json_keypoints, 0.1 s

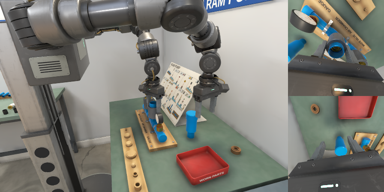R 606 -259 162, 0 0 -100, -96 -29 0, 71. L 432 -82 127, 0 0 -100, -46 89 0, 57. Base. Camera 252 -779 491, 17 91 -38, 98 -21 -6
{"right": {"points": [606.0, -258.5, 282.2, 649.5, -245.4, 162.1, 562.0, -271.8, 162.3]}, "left": {"points": [431.9, -82.4, 247.2, 414.4, -48.2, 127.2, 449.8, -116.6, 127.3]}, "base": [0.0, 0.0, 0.000]}

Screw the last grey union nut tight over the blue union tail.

{"right": {"points": [605.8, -258.2, 282.3, 649.3, -245.1, 162.2, 561.8, -271.5, 162.4]}, "left": {"points": [431.2, -82.2, 247.1, 410.4, -41.7, 127.0, 452.3, -122.6, 127.1]}}
